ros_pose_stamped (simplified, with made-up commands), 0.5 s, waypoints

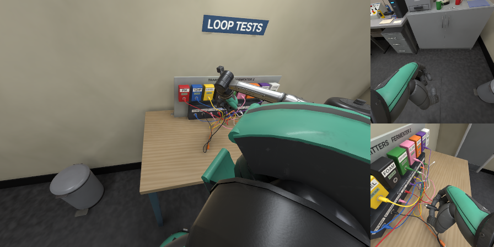R 271 -661 207, 40 -19 -90, -67 -73 -14, 0, tips 17 35 106, 19 56 108, 7 45 62, -10 43 55, -22 42 51. L 423 416 176, 37 -26 -89, -25 -95 17, 10, tips 18 -29 106, 18 -65 108, 6 -44 74, -10 -41 66, -22 -39 60. Base. Head -52 37. Camera 86 -68 560, 45 -63 -64, -78 -62 6
right_pose: {position: {x: 0.2715, y: -0.6610, z: 0.2066}, orientation: {x: 0.901, y: -0.370, z: 0.226, w: 0.013}}
right_gripper: {position: 0.0004}
right_thumb: {thumb_x: 0.0173, thumb_y: 0.0350, thumb_z: 0.1059}
right_index: {index_x: 0.0186, index_y: 0.0558, index_z: 0.1076}
right_middle: {middle_x: 0.0066, middle_y: 0.0449, middle_z: 0.0623}
right_ring: {ring_x: -0.0100, ring_y: 0.0430, ring_z: 0.0555}
right_little: {little_x: -0.0218, little_y: 0.0416, little_z: 0.0505}
left_pose: {position: {x: 0.4227, y: 0.4158, z: 0.1762}, orientation: {x: 0.967, y: -0.106, z: 0.204, w: 0.113}}
left_gripper: {position: 0.0098}
left_thumb: {thumb_x: 0.0177, thumb_y: -0.0294, thumb_z: 0.1060}
left_index: {index_x: 0.0177, index_y: -0.0647, index_z: 0.1078}
left_middle: {middle_x: 0.0064, middle_y: -0.0436, middle_z: 0.0742}
left_ring: {ring_x: -0.0098, ring_y: -0.0406, ring_z: 0.0660}
left_little: {little_x: -0.0216, little_y: -0.0388, little_z: 0.0598}
base: {forward: 0.0000, left: 0.0000, turn_left: 0.000}
head: {pan: -0.902, tilt: 0.644}

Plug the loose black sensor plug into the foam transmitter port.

right_pose: {position: {x: 0.2783, y: -0.7645, z: 0.1862}, orientation: {x: 0.901, y: -0.369, z: 0.227, w: 0.016}}
right_gripper: {position: 0.0000}
right_thumb: {thumb_x: 0.0203, thumb_y: 0.0514, thumb_z: 0.0965}
right_index: {index_x: 0.0220, index_y: 0.0405, index_z: 0.0975}
right_middle: {middle_x: 0.0067, middle_y: 0.0450, middle_z: 0.0623}
right_ring: {ring_x: -0.0099, ring_y: 0.0426, ring_z: 0.0556}
right_little: {little_x: -0.0214, little_y: 0.0414, little_z: 0.0508}
left_pose: {position: {x: 0.4229, y: 0.4159, z: 0.1759}, orientation: {x: 0.967, y: -0.106, z: 0.204, w: 0.113}}
left_gripper: {position: 0.0101}
left_thumb: {thumb_x: 0.0177, thumb_y: -0.0299, thumb_z: 0.1068}
left_index: {index_x: 0.0177, index_y: -0.0651, index_z: 0.1079}
left_middle: {middle_x: 0.0064, middle_y: -0.0431, middle_z: 0.0744}
left_ring: {ring_x: -0.0098, ring_y: -0.0407, ring_z: 0.0654}
left_little: {little_x: -0.0214, little_y: -0.0387, little_z: 0.0598}
base: {forward: -0.0001, left: 0.0000, turn_left: 0.000}
head: {pan: -0.900, tilt: 0.644}
